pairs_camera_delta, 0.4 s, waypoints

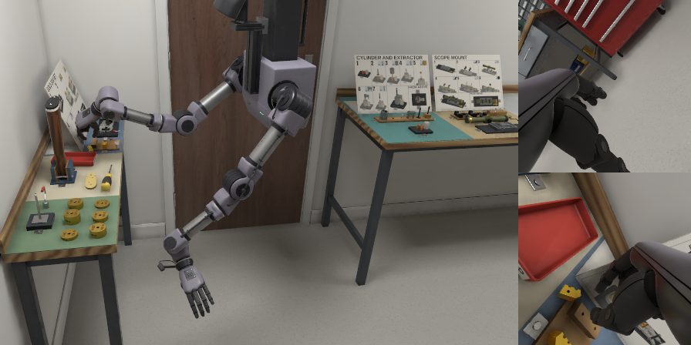R -707 -153 1897, -13 57 81, -96 15 -26, 10, tips 15 29 124, 22 64 126, 5 44 74, -11 40 66, -27 37 60. L -227 477 1631, 26 91 32, -34 -22 91, 96, tips 15 12 123, 26 -105 124, 5 -106 125, -16 -106 122, -40 -102 103. Base. Camera 1655, 6 -88 -47

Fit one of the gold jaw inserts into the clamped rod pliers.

R: position x=+0 y=+38 z=+4 rotation rx=-1.6 ry=-1.7 rz=+1.1 grip=-1 thumb thumb_x=+0 thumb_y=+0 thumb_z=+0 index index_x=+0 index_y=+0 index_z=+0 middle middle_x=+0 middle_y=+0 middle_z=+1 ring ring_x=+0 ring_y=-1 ring_z=+0 little little_x=+0 little_y=+0 little_z=+1 | L: position x=+0 y=+0 z=+0 thumb thumb_x=+0 thumb_y=+0 thumb_z=+0
